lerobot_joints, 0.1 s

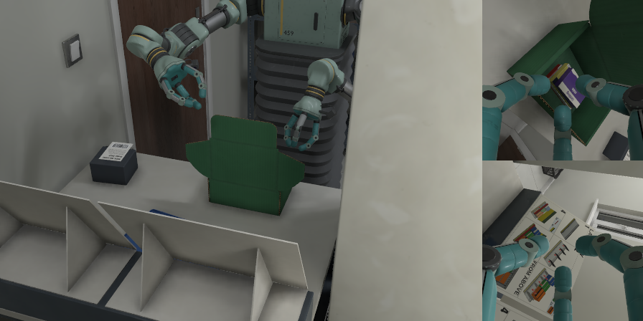R joints 78 19 -34 45 117 -84 -3, 755 -103 409, 41 81 -41, 54 15 83, 30, tips 0 -23 146, 19 12 146, -19 12 146. L joints 36 26 -46 131 66 -127 -75, 493 100 172, 62 -16 -77, 78 6 62, 29, tips 0 23 147, 19 -11 146, -19 -11 146. Torso joints 489. Base. Camera 1935 469 1051, -79 -30 -54, -35 94 -1
{"right_j1.pos": 78.3, "right_j2.pos": 18.5, "right_j3.pos": -33.8, "right_j4.pos": 44.6, "right_j5.pos": 116.7, "right_j6.pos": -84.5, "right_j7.pos": -2.6, "right_grip.pos": 21, "right_thumb_x.pos": 0.0, "right_thumb_y.pos": -23.1, "right_thumb_z.pos": 146.2, "right_index_x.pos": 19.3, "right_index_y.pos": 11.7, "right_index_z.pos": 146.5, "right_middle_x.pos": -19.4, "right_middle_y.pos": 11.7, "right_middle_z.pos": 146.4, "left_j1.pos": 35.9, "left_j2.pos": 25.7, "left_j3.pos": -46.0, "left_j4.pos": 131.4, "left_j5.pos": 66.4, "left_j6.pos": -127.2, "left_j7.pos": -74.9, "left_grip.pos": 20, "left_thumb_x.pos": 0.0, "left_thumb_y.pos": 22.6, "left_thumb_z.pos": 146.5, "left_index_x.pos": 19.2, "left_index_y.pos": -11.0, "left_index_z.pos": 146.1, "left_middle_x.pos": -19.1, "left_middle_y.pos": -11.0, "left_middle_z.pos": 146.1, "t1.pos": 488.6, "forward.pos": 0.0, "left.pos": 0.0, "turn_left.pos": 0.0}

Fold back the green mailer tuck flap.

{"right_j1.pos": 81.0, "right_j2.pos": 16.4, "right_j3.pos": -39.2, "right_j4.pos": 46.9, "right_j5.pos": 115.6, "right_j6.pos": -95.4, "right_j7.pos": -6.7, "right_grip.pos": 21, "right_thumb_x.pos": 0.0, "right_thumb_y.pos": -22.5, "right_thumb_z.pos": 146.0, "right_index_x.pos": 19.4, "right_index_y.pos": 11.8, "right_index_z.pos": 146.5, "right_middle_x.pos": -19.5, "right_middle_y.pos": 11.8, "right_middle_z.pos": 146.5, "left_j1.pos": 35.9, "left_j2.pos": 25.7, "left_j3.pos": -45.9, "left_j4.pos": 131.4, "left_j5.pos": 66.4, "left_j6.pos": -127.2, "left_j7.pos": -74.9, "left_grip.pos": 21, "left_thumb_x.pos": 0.0, "left_thumb_y.pos": 23.3, "left_thumb_z.pos": 146.9, "left_index_x.pos": 19.4, "left_index_y.pos": -11.1, "left_index_z.pos": 146.2, "left_middle_x.pos": -19.4, "left_middle_y.pos": -11.1, "left_middle_z.pos": 146.2, "t1.pos": 488.6, "forward.pos": 0.0, "left.pos": 0.0, "turn_left.pos": 0.0}
